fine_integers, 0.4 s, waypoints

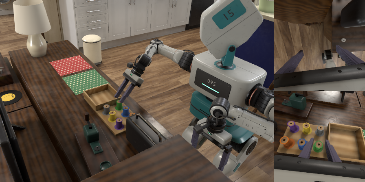R 425 -385 836, 64 -4 -76, -7 -100 -1, 44. L 400 215 872, 0 0 -100, 0 -100 0, 128. Base. Camera 1070 584 1659, -52 -65 -55, -79 61 3
42483,-38511,83612,29302,-1055,10733,4447,40013,21493,87235,-31416,-23,9,12800,0,0,0

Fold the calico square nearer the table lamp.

42529,-38523,86624,29302,-1051,10714,4447,39992,21495,87250,-31417,-23,7,12800,0,0,0
